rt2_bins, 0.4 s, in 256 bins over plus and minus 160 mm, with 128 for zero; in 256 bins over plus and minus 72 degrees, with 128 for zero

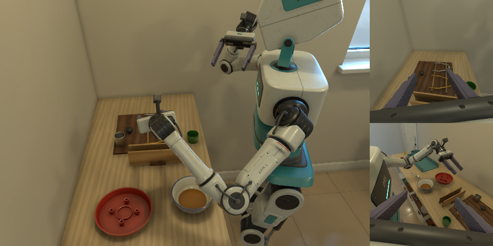R 271 -118 393, 28 82 -50, 92 -38 -10, 128. L 553 143 282, 38 -81 -45, -89 -46 7, 80. Base. Camera 289 1005 930, 12 -78 -61, -99 -15 0

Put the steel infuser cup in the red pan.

0 128 128 128 128 128 128 0 186 100 87 144 133 146 95 128 128 128
